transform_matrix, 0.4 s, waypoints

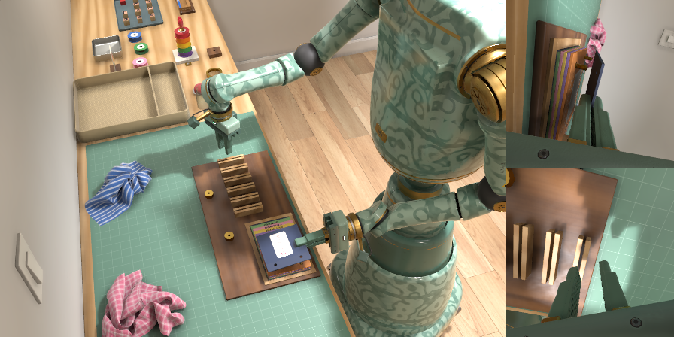R 504 -260 67, -1 0 -100, 44 -90 -1, 24. L 403 134 53, 99 0 -10, 10 0 99, 2. Base. Camera 678 912 1125, -15 -70 -70, -96 26 -5
right matrix: 0.900 0.436 -0.007 0.504 0.436 -0.900 0.002 -0.260 -0.005 -0.005 -1.000 0.067; gripper: 0.024
left matrix: -0.004 0.101 0.995 0.403 1.000 -0.002 0.004 0.134 0.002 0.995 -0.101 0.053; gripper: 0.002
base: 0.000 0.000 0.000

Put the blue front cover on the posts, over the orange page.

right matrix: 0.206 0.978 -0.008 0.505 0.978 -0.206 0.001 -0.260 -0.001 -0.008 -1.000 0.067
left matrix: -0.005 0.100 0.995 0.404 1.000 -0.001 0.005 0.134 0.002 0.995 -0.100 0.041; gripper: 0.000
